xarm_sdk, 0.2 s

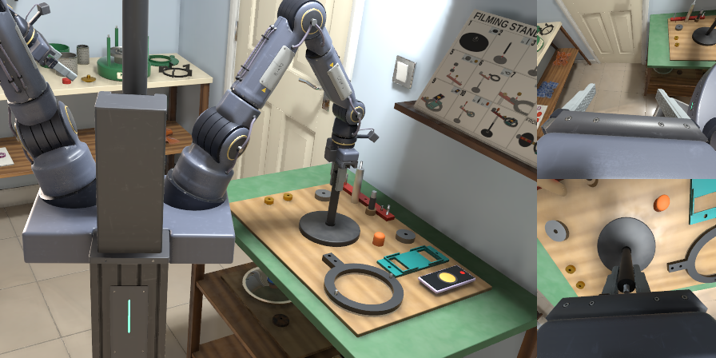R 192 -553 946, 0 0 -100, -98 -22 0, 24. L 371 204 1194, 46 -61 -64, -87 -44 -20, 110. Base. Camera -1337 -54 1717, 88 -17 -44, -14 -98 10
right.set_servo_cartesian([192.5, -552.9, 945.8, 180.0, -0.2, -77.5])
right.set_gripper_position(187)
left.set_servo_cartesian([370.7, 203.7, 1193.5, -162.4, -47.5, -76.1])
left.set_gripper_position(850)
base.move(0.0, 0.0, 0.0)

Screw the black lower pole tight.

right.set_servo_cartesian([192.3, -551.0, 945.9, 179.9, -0.1, -78.3])
right.set_gripper_position(279)
left.set_servo_cartesian([370.8, 203.8, 1193.4, -162.4, -47.6, -76.1])
base.move(0.2, -0.2, 0.0)
